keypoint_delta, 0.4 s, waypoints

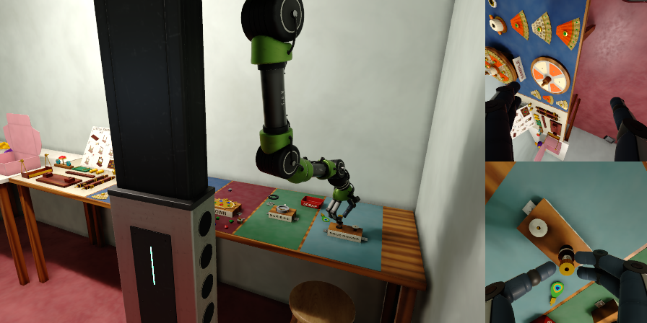R 404 568 1089, 0 100 0, -89 0 -46, 24, tips 0 -22 129, 12 19 131, -12 21 131. L -452 393 1230, -19 88 44, -41 33 -85, 126, tips 0 75 145, 12 -74 147, -12 -74 147. Base. Camera 1441, 0 29 96, 100 0 0

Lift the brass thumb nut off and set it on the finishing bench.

R501500500498500477498499527t500500500i500501500m500499501 L501500500 B500500500
